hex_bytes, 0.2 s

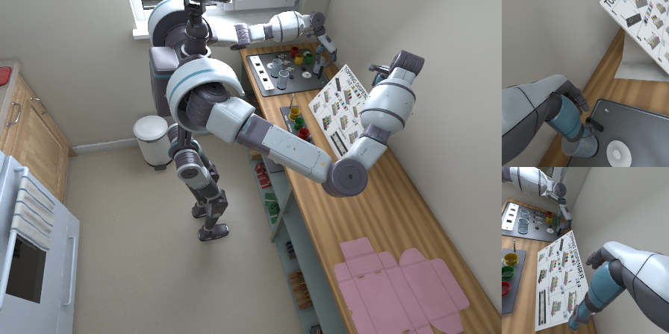R 576 782 927, 1 100 0, 34 0 94, 119, tips 21 -14 152, 30 130 154, 6 130 155. L 509 1043 1491, 0 100 1, -91 0 40, 31, tips 21 -32 153, 30 -84 155, 6 -84 155. Base. Camera 2012, 6 83 56, 100 -7 0

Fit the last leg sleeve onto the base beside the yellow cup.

8008008008008008000008008008008008008008008008007FE7EC896800800800BDB800800800800800800800800800800800800
